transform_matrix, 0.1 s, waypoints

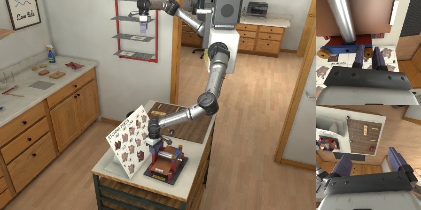R 544 -87 699, 0 0 -100, 0 -100 0, 94. L 425 598 156, 0 1 -100, 58 82 1, 23. Base. Camera 345 1841 1195, 4 -86 -50, -100 -5 1
right matrix: 1.000 0.000 0.000 0.544 0.000 -1.000 0.000 -0.087 0.000 0.000 -1.000 0.699; gripper: 0.094
left matrix: -0.818 0.576 0.003 0.425 0.576 0.817 0.013 0.598 0.005 0.013 -1.000 0.156; gripper: 0.023
base: 0.000 0.000 0.000

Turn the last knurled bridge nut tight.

right matrix: 1.000 0.000 0.000 0.544 0.000 -1.000 0.000 -0.086 0.000 0.000 -1.000 0.698
left matrix: -0.307 0.952 -0.001 0.425 0.952 0.307 0.008 0.598 0.008 0.002 -1.000 0.154; gripper: 0.000
